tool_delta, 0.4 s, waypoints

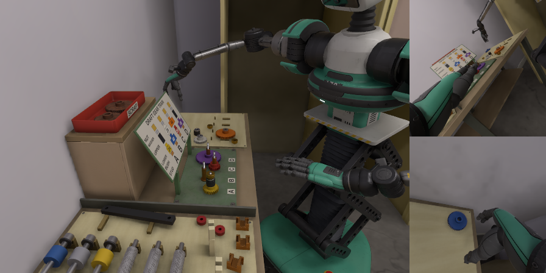R -179 429 1264, -1 100 0, -80 -1 60, 89, tips 15 -5 125, 24 99 125, 6 99 125, -10 40 66, -22 39 60. L 277 496 591, -34 88 32, 66 47 -59, 30, tips 55 -104 74, 27 -144 97, 4 -153 102, -17 -145 98, -40 -122 85. Base. Camera 547, -2 47 88, 100 3 0

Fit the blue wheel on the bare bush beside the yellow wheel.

R520533500500500500500t500500500i500500500m500500500r500500500l500500500 L500501500500500500499t500500499i501501500m500501500r500500500 B500500500
